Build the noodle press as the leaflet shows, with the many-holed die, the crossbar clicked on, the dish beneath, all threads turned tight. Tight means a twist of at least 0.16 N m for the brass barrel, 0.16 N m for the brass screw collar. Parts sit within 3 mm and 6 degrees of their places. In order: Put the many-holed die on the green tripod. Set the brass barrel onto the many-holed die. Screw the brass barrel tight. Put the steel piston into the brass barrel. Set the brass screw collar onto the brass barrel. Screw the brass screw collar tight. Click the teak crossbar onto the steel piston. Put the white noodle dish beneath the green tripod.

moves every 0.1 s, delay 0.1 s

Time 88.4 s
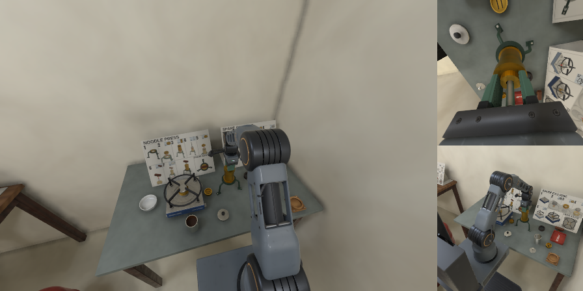C539 R517652389501600500476500597033e529558317

R500500500500552500500
R500500500500554500500
R500500500500554500500
R500500500500554499500
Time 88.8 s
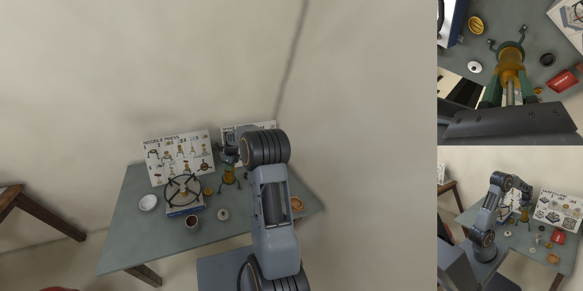C539 R517652389500600500557500582033e529558317

R500500500500554499500
R500500500500554499500
R500500500500554499500
R500500500500554499500
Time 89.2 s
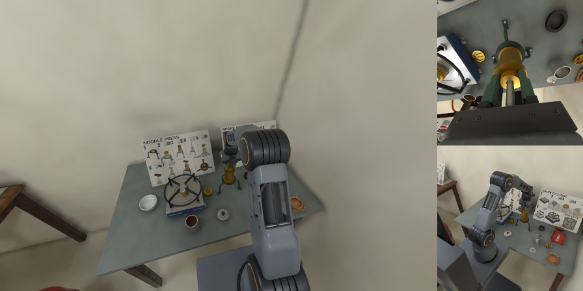C539 R517652389500600500599500513033e529558317

R500500500500554499500
R500500500500554499500
R500500500500555499500
R500500500500554499500
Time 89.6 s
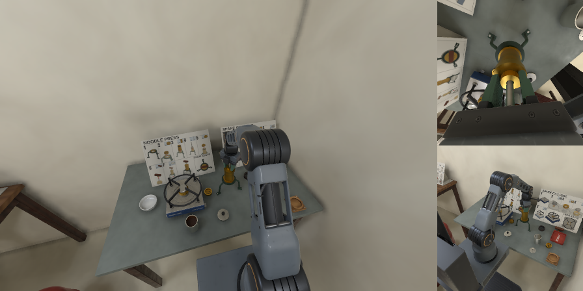C539 R517652389500600500576500435033e529558317

R500500500500554499500
R500500500500554499500
R500500500500551500500
R500500500500546500500
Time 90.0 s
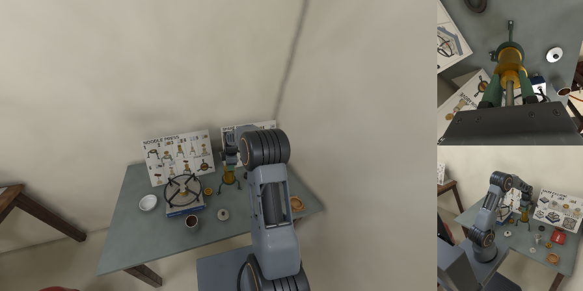C539 R517652389501600500504500400033e529558317

R500500500500537500500
R501500500500528500500
R500500500500516500500
R500500500
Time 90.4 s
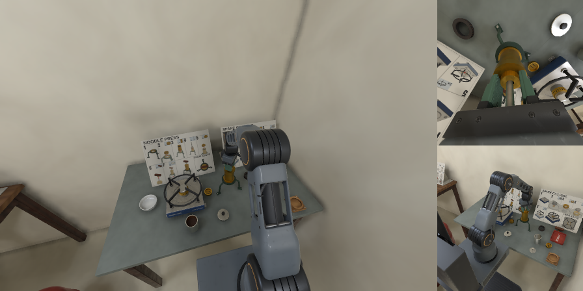C539 R517652389500600500458500409033e529558317

hold
hold
R500500500500501500513
hold
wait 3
